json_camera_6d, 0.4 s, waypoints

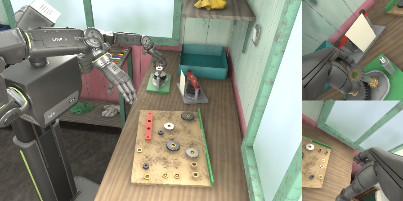R -101 -21 840, -1 82 57, 89 27 -37, 81, tips 13 -10 103, 18 89 104, 3 90 105, -11 90 102, -24 88 86. L 54 -209 1598, -1 82 57, -99 -9 11, 33, tips 13 -15 104, 19 -60 105, 5 -60 105, -8 -36 47, -18 -35 43. Base. Camera 883, 0 -82 -57
{"right": {"position": [-0.101, -0.021, 0.840], "rotation": [0.462, -0.507, 0.728, 0.887, 0.270, -0.374], "gripper": 0.081, "thumb": [0.013, -0.010, 0.103], "index": [0.018, 0.089, 0.104], "middle": [0.003, 0.090, 0.105], "ring": [-0.011, 0.090, 0.102], "little": [-0.024, 0.088, 0.086]}, "left": {"position": [0.054, -0.209, 1.598], "rotation": [-0.141, 0.568, -0.811, -0.990, -0.086, 0.112], "gripper": 0.033, "thumb": [0.013, -0.015, 0.104], "index": [0.019, -0.060, 0.105], "middle": [0.005, -0.060, 0.105], "ring": [-0.008, -0.036, 0.047], "little": [-0.018, -0.035, 0.043]}, "base": [0.000, 0.000, 0.000]}

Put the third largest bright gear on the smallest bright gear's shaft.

{"right": {"position": [-0.101, -0.021, 0.840], "rotation": [0.462, -0.507, 0.728, 0.887, 0.270, -0.374], "gripper": 0.081, "thumb": [0.013, -0.010, 0.103], "index": [0.018, 0.089, 0.104], "middle": [0.003, 0.090, 0.105], "ring": [-0.011, 0.090, 0.102], "little": [-0.024, 0.088, 0.086]}, "left": {"position": [0.055, -0.203, 1.600], "rotation": [-0.140, 0.569, -0.810, -0.990, -0.086, 0.111], "gripper": 0.018, "thumb": [0.014, -0.035, 0.099], "index": [0.018, -0.050, 0.103], "middle": [0.005, -0.050, 0.101], "ring": [-0.009, -0.036, 0.047], "little": [-0.018, -0.035, 0.043]}, "base": [0.000, 0.000, 0.000]}
